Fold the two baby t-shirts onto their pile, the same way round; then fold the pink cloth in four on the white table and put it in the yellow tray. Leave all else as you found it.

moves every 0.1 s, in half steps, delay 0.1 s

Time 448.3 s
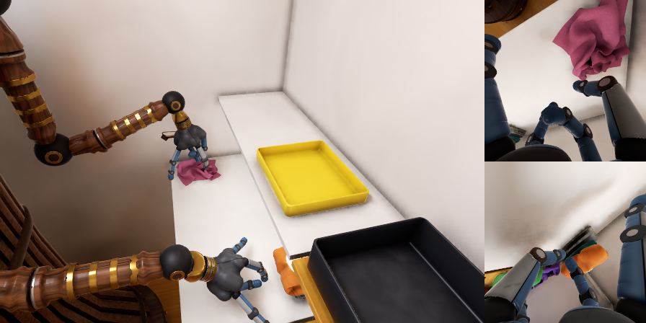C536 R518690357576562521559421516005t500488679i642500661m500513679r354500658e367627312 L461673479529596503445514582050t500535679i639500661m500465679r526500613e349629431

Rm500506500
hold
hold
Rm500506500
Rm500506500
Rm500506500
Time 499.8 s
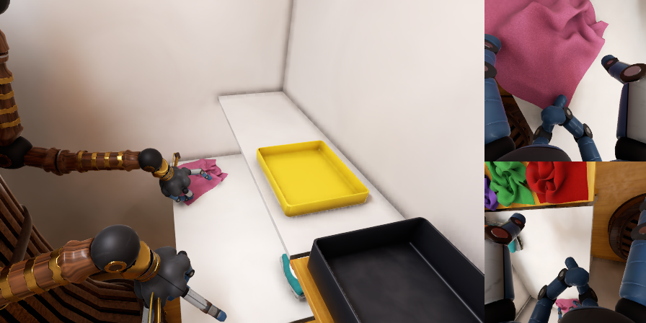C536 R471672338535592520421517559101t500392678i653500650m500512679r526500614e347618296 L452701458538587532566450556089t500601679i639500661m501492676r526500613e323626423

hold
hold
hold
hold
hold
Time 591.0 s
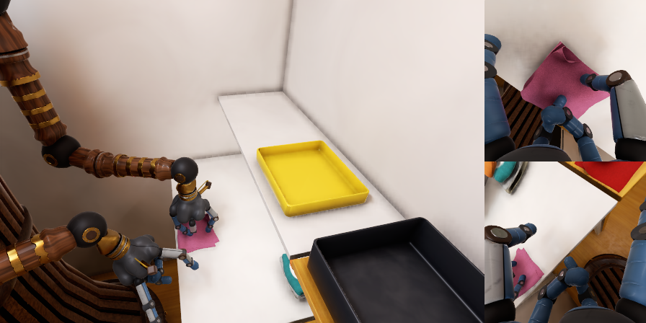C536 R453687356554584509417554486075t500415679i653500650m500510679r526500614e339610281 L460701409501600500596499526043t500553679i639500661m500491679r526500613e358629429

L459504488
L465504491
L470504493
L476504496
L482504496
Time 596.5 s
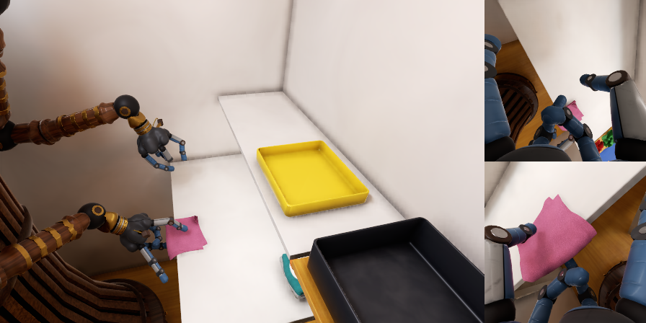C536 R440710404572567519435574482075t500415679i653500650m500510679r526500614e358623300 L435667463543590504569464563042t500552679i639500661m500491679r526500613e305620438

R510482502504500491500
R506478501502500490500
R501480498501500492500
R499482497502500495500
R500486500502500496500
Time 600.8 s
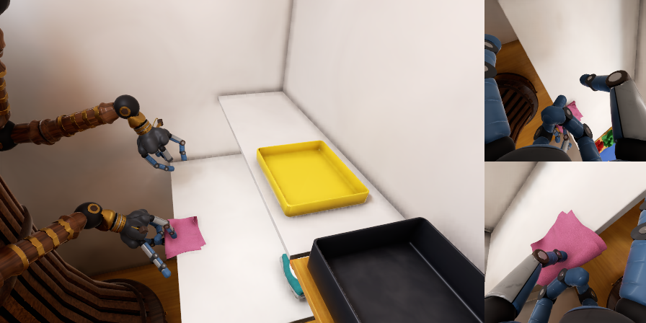C536 R442703405577561521442580484001t500493677i653500650m500513680r526500614e357622298 L435667463543590504569464563042t500552679i639500661m500491679r526500613e305620438

R503478499
R504470500
R507462499
R511458500
R516456503
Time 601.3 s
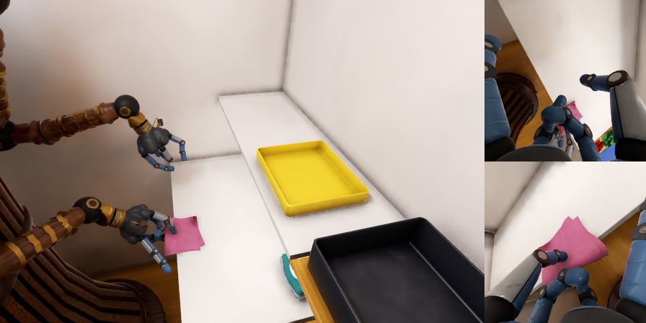C536 R443695405577561521441579484000t500493677i653500650m500513680r526500614e356621296 L435667463543590504569464563042t500552679i639500661m500491679r526500613e305620438

R520458505
R523460504500500500500
R525460503499500502500e497502507
R528462502
R529462500499500502500
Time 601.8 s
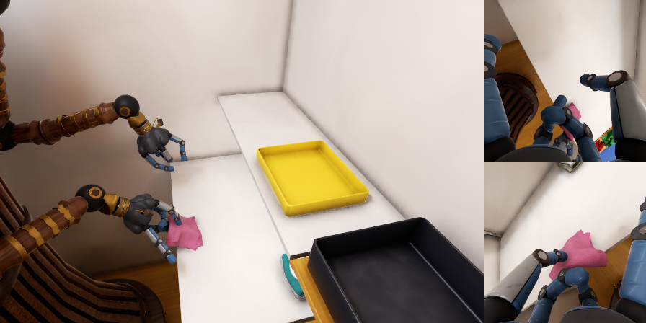C536 R449684406576562521441579484000t500493677i653500650m500513680r526500614e356622297 L435667463543590504569464563042t500552679i639500661m500491679r526500613e305621438

R529464498499500502500
R532466497499500502500
R533466495499500502500
R532466492500502504500
R529466489
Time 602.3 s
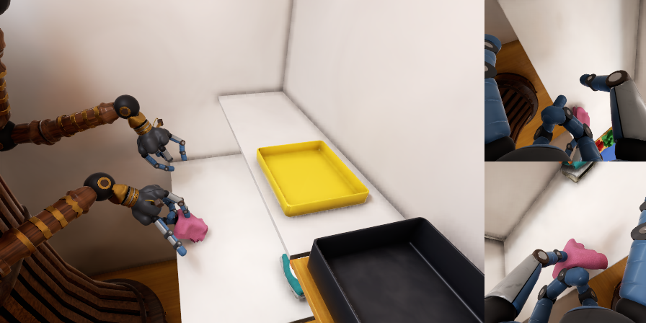C536 R458675406574564520439577483000t500493677i653500650m500513680r526500614e358623299 L435667463543590504569464564042t500552679i639500661m500491679r526500613e305621438

R528464486499500502500
R525464483498500504500
R522466479
R518470480499500502500
R515474482499500502500
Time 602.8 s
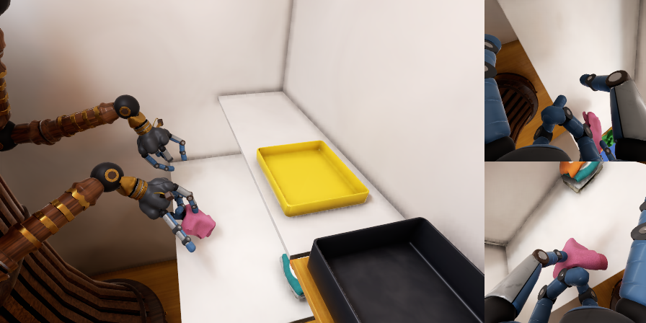C536 R464667402573566520436575483000t500493677i653500650m500513680r526500614e359623299 L435667463543590504569464564042t500552679i639500661m500491679r526500613e305621438

R511480485
R507486490
R501494494
R500498496500500500500
hold
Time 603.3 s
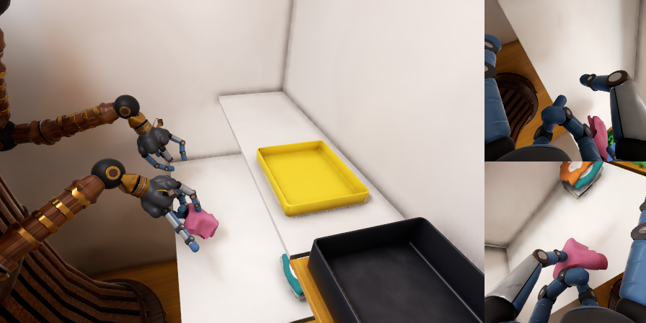C536 R467662399572567520436574482000t500493677i653500650m500513680r526500614e359623299 L435667463543590504569464563042t500552679i639500661m500491679r526500613e305621438

hold
hold
hold
hold
hold
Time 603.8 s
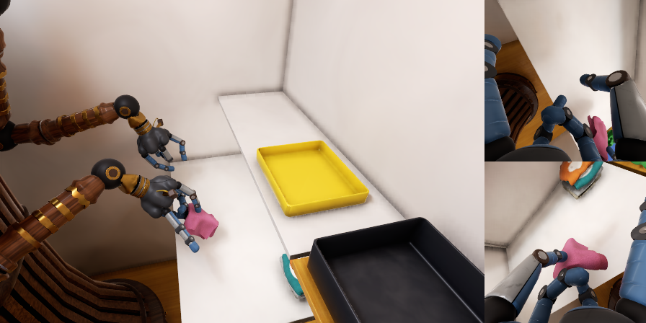C536 R467662399572567519436574482000t500493677i653500650m500513680r526500614e359623299 L435667463543590504569464563042t500552679i639500661m500491679r526500613e305621438

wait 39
R498498499 L499498497
R498492499e498494504 L499492497e499494497
R499484497e498484504 L499484497e499484497
R499474497e499474502 L498474499e498474499
R498466499e500466500 L498466499e498466499
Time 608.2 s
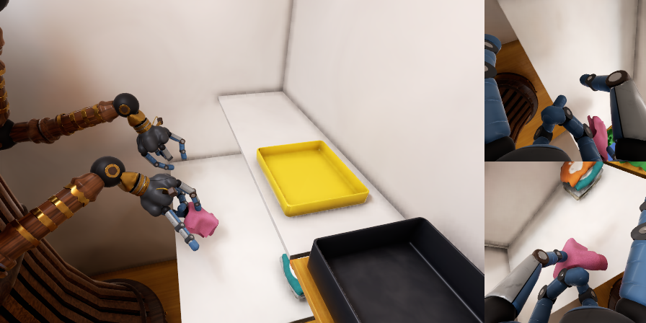C536 R467659399572567519436574482000t500493677i653500650m500513680r526500614e359620299 L435664463543590504569464563042t500552679i639500661m500491679r526500613e305618438

R498458499e502460501 L499458497e500460500
R498450499e502458501 L499450497e500458500
R499448497e502458501 L499448497e500458500
R499452497e502458501 L499452497e500458500
R499456497e500458500 L500456500e500458500
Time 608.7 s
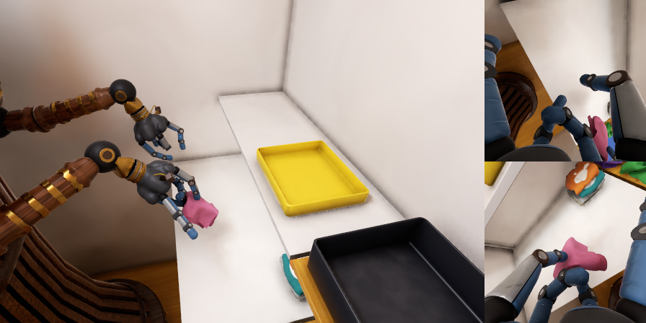C536 R467646399572567519436574482000t500493677i653500650m500513680r526500614e359609299 L435651463543590504569464564042t500552679i639500661m500491679r526500613e305606438

R499458497e499458502 L500458500e500458500
R498458499e499458502 L499458497e498458499
R498458499e502458501 L499456497e498458499
R499456497e502458501 L499454497e498458499
R499458497e500458500 L499458497e498458499
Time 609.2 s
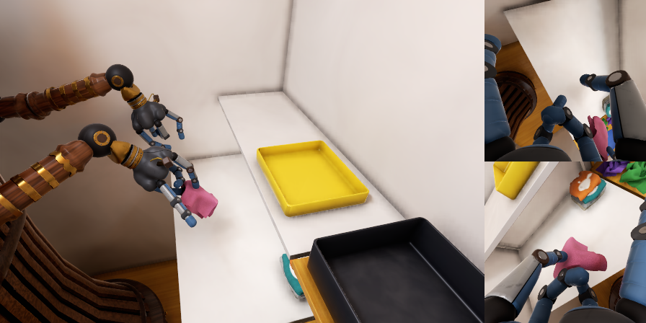C536 R467634399572567519436574482000t500493677i653500650m500513680r526500614e359597299 L435639463543590504569464563042t500552679i639500661m500491679r526500613e305595438

R499458497e500458500 L499458497e498458499
R499456497e500458500 L498456499e498458499
R499458497e500458500 L498458499e498458499
R496460498e500458500 L499458497e497458501
R496458498e500458500 L499458497e497458501
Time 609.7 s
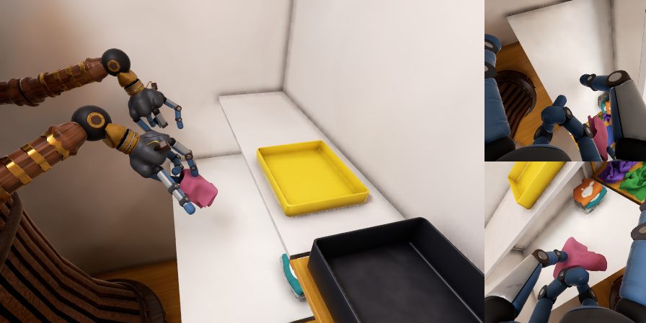C536 R467624399572567519436574482000t500493677i653500650m500513680r526500614e359588299 L435629463543590504569464564042t500552679i639500661m500491679r526500613e305585438

R499454497e499458502 L498454499e498458499
R499456497e499458502 L498456499e498458499
R499458497e500458500 L499458497e498458499
R499458497e502458501 L499458497e498458499
R499458497e502458501 L499458497e498458499
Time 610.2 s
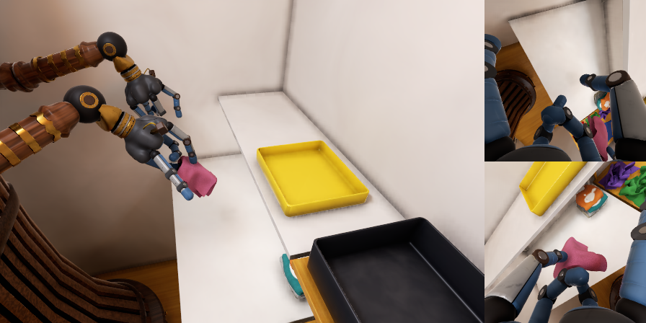C536 R467613399572567519436574482000t500493677i653500650m500513680r526500614e359576299 L435618463543590504569464563042t500552679i639500661m500491679r526500613e305574438

R498458499e500458500 L499456497e498458499
R498462499e500458500 L499460497e498458499
R499468497e500458500 L499468497e496456500
R499478497e498470499 L499480497e496468500
R497488497e500486500 L498488499e496486498
